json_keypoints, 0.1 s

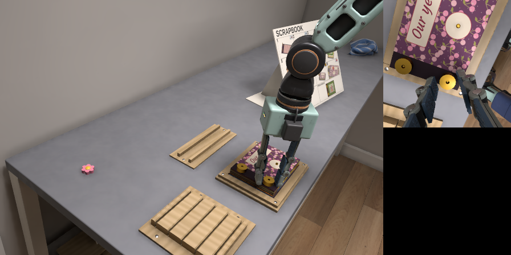R 375 5 58, 0 0 -100, -81 -58 0, 34. Camera 223 599 519, 45 -72 -53, -80 -59 11
{"arm": {"points": [375.9, 4.6, 177.9, 397.3, 20.3, 57.8, 353.5, -10.9, 57.9]}}

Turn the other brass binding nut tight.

{"arm": {"points": [375.7, 3.6, 177.7, 387.3, 28.6, 57.8, 363.8, -19.7, 57.5]}}
